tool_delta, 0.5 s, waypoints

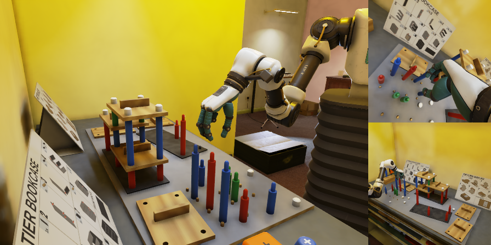R 94 239 662, 1 100 -1, -93 1 -36, 30, tips 15 24 124, 24 69 125, 6 70 125, -10 40 66, -21 39 60. Base. Camera 450, 0 30 96, 100 -1 0

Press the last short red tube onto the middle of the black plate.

R561478531500499565499t500500500i500500499m500500500r500500500l500500500 B500500500
